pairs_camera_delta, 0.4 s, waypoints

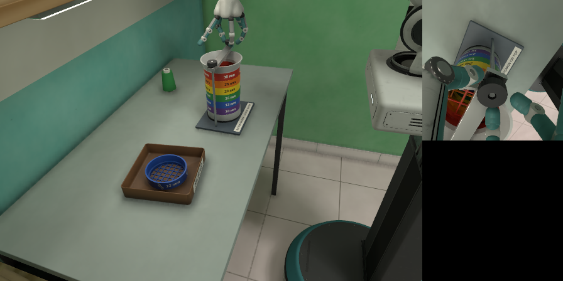R 68 -371 1116, 6 79 62, 66 43 -61, 42, tips 0 -29 146, 111 -36 131, 17 24 146, -17 23 146, -111 -36 130. Camera 671, -6 -79 -61

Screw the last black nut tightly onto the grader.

position x=+0 y=+0 z=+0 rotation rx=+0.2 ry=+2.4 rz=+1.8 grip=-15 thumb thumb_x=+0 thumb_y=+7 thumb_z=+0 index index_x=+2 index_y=-1 index_z=-2 middle middle_x=-5 middle_y=-7 middle_z=+0 ring ring_x=+4 ring_y=-6 ring_z=+0 little little_x=-2 little_y=-1 little_z=-2
